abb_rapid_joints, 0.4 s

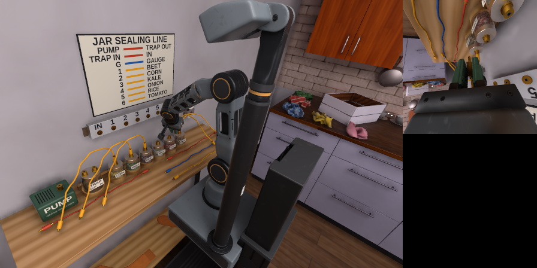R joints 0 3 127 -42 42 96, 442 -83 207, 26 -45 -86, 90 43 5, 13. Torso joints 541. Base. Camera -214 551 757, 51 -68 -53, -76 -65 10
MoveAbsJ [-0.2,2.7,127.2,-42.4,41.5,95.9], vmax, fine, tool0;
g_MoveTo 13.3;
Set_torso [540.9];
Set_base [0.0,0.0,0.0];

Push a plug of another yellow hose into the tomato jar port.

MoveAbsJ [-2.5,18.2,121.5,-70.2,41.3,119.3], vmax, fine, tool0;
g_MoveTo 0.3;
Set_base [0.1,0.0,0.0];
